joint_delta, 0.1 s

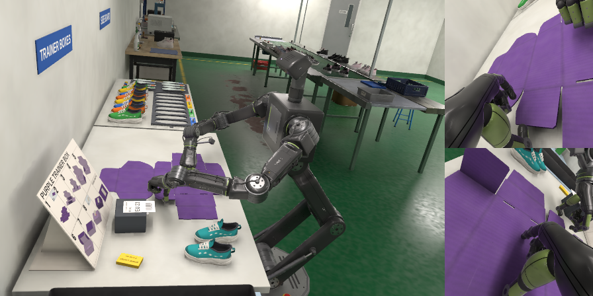R joints 53 30 -66 93 79 -60 -34, 451 -15 10, 1 5 -100, 11 99 5, 80, tips 15 -21 117, 16 105 124, 6 43 74, -10 40 66, -22 39 59. L joints 52 36 -52 68 92 -54 -49, 595 174 23, 10 -18 -98, -51 84 -21, 29, tips 15 -16 107, 16 -77 107, 6 -44 74, -10 -40 66, -21 -39 59. Torso joints 394. Base. Camera 637 1528 839, -19 -90 -39, -98 15 12

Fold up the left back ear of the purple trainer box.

R493494486484487497499485t502506503i501486504m500500500r500500500l500500500 L513498497516491495529497t501498499i500500500m500500500r500500500l500500500 B500500500
